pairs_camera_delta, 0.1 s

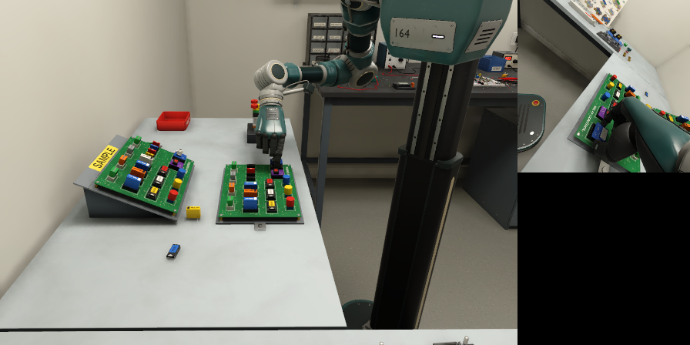R 47 -34 1023, -1 90 43, 2 43 -90, 14, tips 15 26 125, 15 66 126, 7 43 67, -10 41 60, -22 40 54. Base. Camera 456, 1 -90 -44

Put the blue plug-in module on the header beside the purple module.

position x=+1 y=+2 z=+1 rotation rx=+0.1 ry=-0.1 rz=-0.1 grip=-14 thumb thumb_x=+0 thumb_y=+6 thumb_z=-2 index index_x=+1 index_y=-6 index_z=-1 middle middle_x=+0 middle_y=+0 middle_z=+1 ring ring_x=+0 ring_y=+0 ring_z=+0 little little_x=+0 little_y=+0 little_z=+0 | base forward=+0 left=+0 turn_left=+0.0
